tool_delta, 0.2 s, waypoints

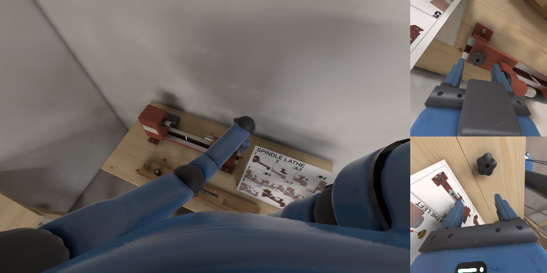R 458 880 66, -18 98 -6, -57 -15 -81, 70. L 148 785 381, -5 100 2, -99 -5 11, 64. Base. Camera 1718, 0 86 50, 100 0 0

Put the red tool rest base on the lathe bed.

R501501500501500500500 L519509468498499490500 B500500500
